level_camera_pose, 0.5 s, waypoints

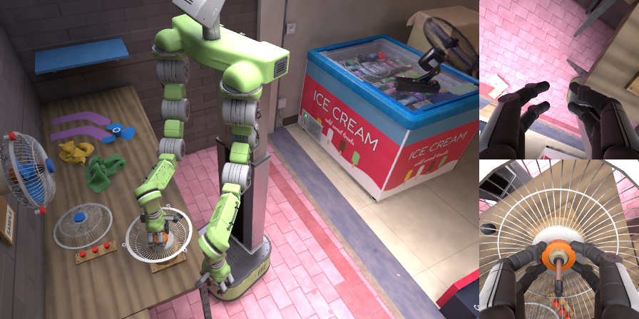R -312 1077 719, 1 100 0, -3 0 -100, 34, tips 19 -26 146, 18 24 146, -18 26 146, -18 -27 146. L -79 1072 528, 0 100 1, -78 0 63, 30, tips 18 23 147, 18 -23 147, -18 -23 146, -18 23 147. Base. Camera 1196, 0 68 74, 100 0 0
R422769430501600500497500400034t500500500i500500500m500500500r500500500 L480768382500600501422500563030t500500500i500500500m500500500r500500500 B500500500

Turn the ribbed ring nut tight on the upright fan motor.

R422769430500600500434500425020t500503499i500496499m500494499r500506499 L480768382500600500422499563030
